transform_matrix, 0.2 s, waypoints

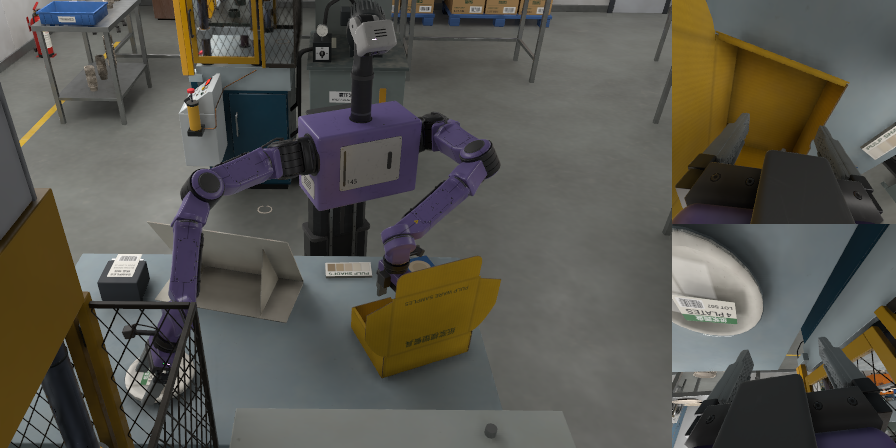R 466 -743 942, -1 -50 -87, 100 -2 0, 94. L 456 -82 960, -1 0 -100, -99 -12 1, 94. Base. Camera 1502 -722 2047, -75 34 -56, 40 92 1
right matrix: 0.016 1.000 -0.009 0.466 0.865 -0.018 -0.501 -0.743 -0.502 0.000 -0.865 0.942; gripper: 0.094
left matrix: 0.123 -0.992 -0.008 0.456 -0.992 -0.123 0.004 -0.082 -0.005 0.007 -1.000 0.960; gripper: 0.094
base: 0.000 0.000 0.000

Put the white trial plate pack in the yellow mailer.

right matrix: 0.015 1.000 -0.010 0.466 0.865 -0.018 -0.501 -0.743 -0.501 -0.001 -0.865 0.941
left matrix: 0.130 -0.992 -0.002 0.456 -0.992 -0.130 0.002 -0.082 -0.002 0.002 -1.000 0.960
base: 0.000 0.000 0.001
